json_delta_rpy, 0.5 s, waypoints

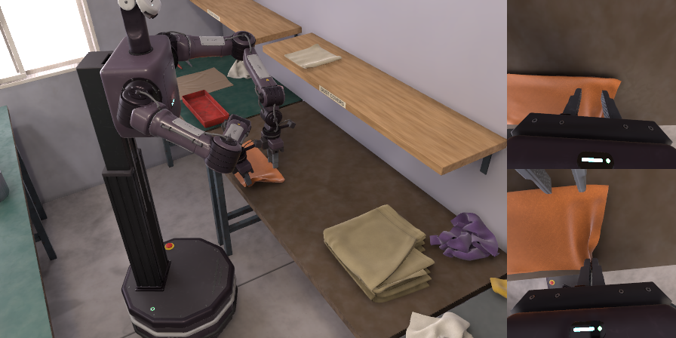R 367 -14 36, 20 11 -97, 48 -88 0, 2. L 463 69 64, -1 -4 -100, 43 -90 3, 37. Base. Camera 541 -1471 1176, -8 80 -59, 100 5 -7

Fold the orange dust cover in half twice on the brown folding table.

{"right": {"position": {"x": 0.2, "y": -0.7, "z": -0.2}, "grip": 0.05}, "left": {"position": {"x": 30.0, "y": -48.0, "z": -24.1}, "rotation": {"roll": 4.0, "pitch": 0.9, "yaw": -1.2}, "grip": 0.38}, "base": {"forward": -0.1, "left": 0.1, "turn_left": 0.0}}
